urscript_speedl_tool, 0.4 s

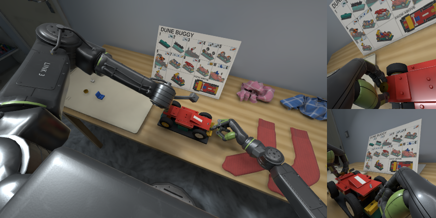R 218 560 293, -80 52 28, 8 -37 93, 0, tips 21 44 80, 18 42 122, 6 43 75, -10 40 66, -22 39 60. L 14 525 382, -1 100 -2, -3 -2 -100, 16, tips 15 -31 124, 24 -63 125, 7 -61 124, -10 -40 60, -21 -39 55. Base. Head 22 55. Camera 624, 0 82 58, 100 0 0

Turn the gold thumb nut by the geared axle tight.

speedl(in_tool([0.001, 0.001, 0.002, 0.00, 0.00, 0.00]), a=5) # right
rq_move(255) # right
set_thumb([0.000, 0.000, 0.000]) # right
set_index([0.000, 0.000, 0.000]) # right
set_middle([0.000, 0.000, 0.000]) # right
set_ring([0.000, 0.000, 0.000]) # right
set_little([0.000, 0.000, 0.000]) # right
speedl(in_tool([0.004, 0.002, 0.004, 0.00, -0.02, 2.02]), a=5) # left
rq_move(250) # left
set_thumb([-0.003, 0.025, 0.008]) # left
set_index([0.001, -0.010, 0.003]) # left
set_middle([0.000, -0.006, 0.002]) # left
set_ring([0.000, 0.000, 0.000]) # left
set_little([-0.001, 0.000, -0.003]) # left
set_base([0.000, 0.000, 0.000])
set_head([0.00, 0.00])
